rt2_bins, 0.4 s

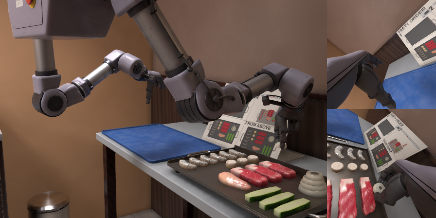R 576 -317 979, 1 -1 -100, 79 61 0, 24, tips 15 26 124, 22 65 125, 5 65 126, -12 42 60, -27 39 54. L 513 237 1088, 39 28 -88, -86 -23 -45, 96, tips 15 12 123, 26 -105 124, 5 -106 125, -16 -106 122, -40 -102 103. Base. Camera -361 -814 1261, 65 74 -17, 75 -66 0

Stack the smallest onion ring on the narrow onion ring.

0 109 80 141 129 129 171 231 128 128 128 128 128 128 128 128 128 128 128 128 128 128 128 128 128 128 128 128 128 0 128 128 128 128 128 128 128 128 128 128 128 128 128 128 128 128 128 128
